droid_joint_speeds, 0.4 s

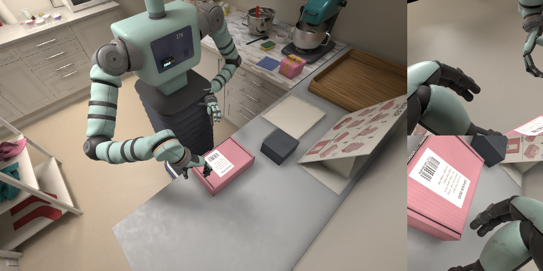R joints 32 46 -21 107 95 -103 3, 453 -229 1067, 8 -23 -97, 41 90 -18, 53, tips 13 6 104, 18 72 105, 3 72 105. L joints 4 34 -71 120 73 58 -81, 293 4 1034, 73 -53 -43, -50 2 -87, 53, tips 13 -6 105, 18 -72 105, 3 -71 105. Torso joints 402. Base. Camera 721 -366 1676, -50 35 -79, 65 76 -7

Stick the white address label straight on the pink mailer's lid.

done
